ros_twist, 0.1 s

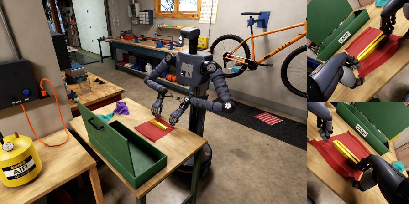R 392 -78 54, 5 4 -100, 98 20 5, 38, tips 15 20 124, 21 73 125, 4 74 125, -13 74 122, -28 76 110. L 388 107 52, 4 -5 -100, -98 22 -5, 36, tips 15 -21 125, 21 -72 126, 4 -72 126, -13 -73 122, -28 -75 109. Base. Camera 1371 953 926, -59 -66 -46, -74 68 -2

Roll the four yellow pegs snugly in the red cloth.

right_twist: {linear: {x: 0.101, y: 0.100, z: 0.024}, angular: {x: -0.09, y: 0.04, z: -0.06}}
right_gripper: {position: 0.043}
right_thumb: {thumb_x: 0.000, thumb_y: 0.000, thumb_z: 0.000}
right_index: {index_x: 0.000, index_y: 0.000, index_z: 0.000}
right_middle: {middle_x: 0.000, middle_y: 0.000, middle_z: 0.000}
right_ring: {ring_x: 0.000, ring_y: 0.000, ring_z: 0.000}
right_little: {little_x: 0.000, little_y: 0.000, little_z: 0.000}
left_twist: {linear: {x: 0.021, y: 0.079, z: 0.038}, angular: {x: -0.06, y: 0.04, z: -0.12}}
left_gripper: {position: 0.039}
left_thumb: {thumb_x: 0.000, thumb_y: 0.000, thumb_z: 0.000}
left_index: {index_x: 0.000, index_y: 0.000, index_z: 0.000}
left_middle: {middle_x: 0.000, middle_y: 0.000, middle_z: 0.000}
left_ring: {ring_x: 0.000, ring_y: 0.000, ring_z: 0.000}
left_little: {little_x: 0.000, little_y: 0.000, little_z: 0.000}
cmd_vel: {linear: {x: 0.000, y: 0.000}, angular: {z: 0.00}}
